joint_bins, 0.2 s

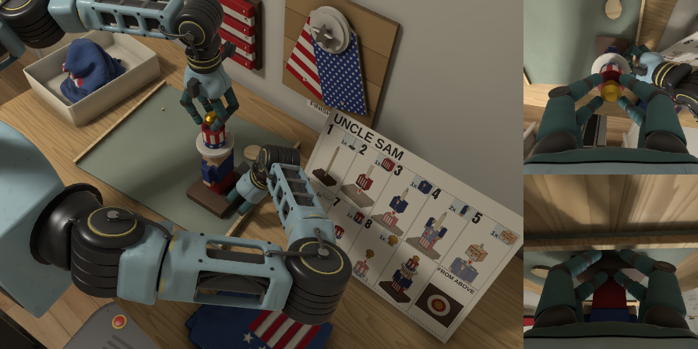R joints 65 65 -89 107 -86 55 38, 429 -189 37, 2 45 -90, -100 4 -1, 23, tips 18 -20 130, 19 20 130, -19 13 128, -19 -13 128. L joints 106 -10 -92 64 -74 93 -15, 434 -125 263, 0 0 -100, 2 -100 0, 21, tips 18 19 131, 19 -19 131, -19 -18 131, -19 18 131. Torso joints 701. Base. Camera -70 -560 935, 51 32 -80, 53 -85 -1

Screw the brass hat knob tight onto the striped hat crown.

128 128 128 128 128 128 128 63 128 128 128 128 128 128 128 128 128 128 128 128 132 128 123 128 134 125 217 48 128 128 128 128 128 128 128 128 128 128 128 128 128 128 128 128
